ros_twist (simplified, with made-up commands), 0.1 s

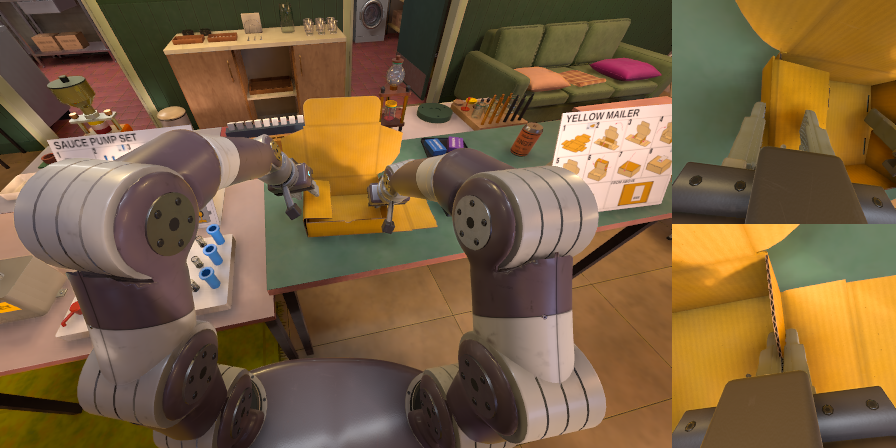R 547 -135 24, 55 5 -84, 8 -100 0, 6. L 529 67 83, 50 -26 -83, -4 -96 27, 39. Base. Head 0 49. Camera 35 -16 528, 65 1 -76, 0 -100 -1

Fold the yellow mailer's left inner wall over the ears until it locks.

right_twist: {linear: {x: 0.000, y: 0.000, z: 0.000}, angular: {x: 0.00, y: 0.00, z: 0.00}}
right_gripper: {position: 0.000}
left_twist: {linear: {x: 0.003, y: 0.002, z: 0.002}, angular: {x: 0.00, y: 0.00, z: 0.00}}
left_gripper: {position: 0.038}
cmd_vel: {linear: {x: 0.000, y: 0.000}, angular: {z: 0.00}}
head: {pan: 0.00, tilt: 0.00}
